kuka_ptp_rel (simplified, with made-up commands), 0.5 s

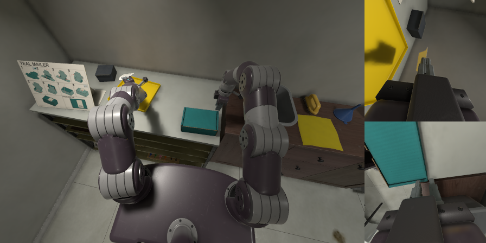R joints -6 58 1 79 4 42 -87, 560 -121 982, 1 5 -100, 100 -1 1, 22. L joints 17 48 57 38 41 -46 65, 650 474 1025, 68 70 -22, 17 14 98, 0. Torso joints 817. Base. Head 9 59. Camera 11 11 1677, 51 8 -86, 15 -99 0

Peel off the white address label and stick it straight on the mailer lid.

L: PTP_REL {A1 -16.17, A2 -16.25, A3 11.01, A4 15.89, A5 11.04, A6 -9.62, A7 -1.99}
L: GRIP(0.0)
